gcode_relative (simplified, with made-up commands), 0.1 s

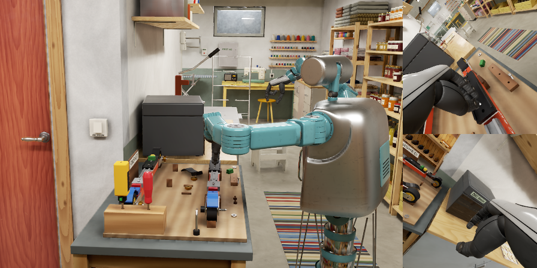R 460 -308 1217, 17 5 -98, 95 26 18, 21, tips 15 22 125, 15 72 126, 6 44 74. L 484 203 1009, 3 -3 -100, -51 86 -4, 2, tips 15 -39 124, 24 -55 126, 7 -56 125. Base. Camera -410 1676 1495, 54 -82 -21, -84 -55 1

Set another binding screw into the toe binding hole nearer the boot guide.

T1 G91 G1 X0.0 Y0.0 Z0.0 A0.0 B0.0 C0.0 S21.5
T2 G91 G1 X-0.5 Y0.3 Z-1.4 A0.0 B0.0 C0.0 S0.0
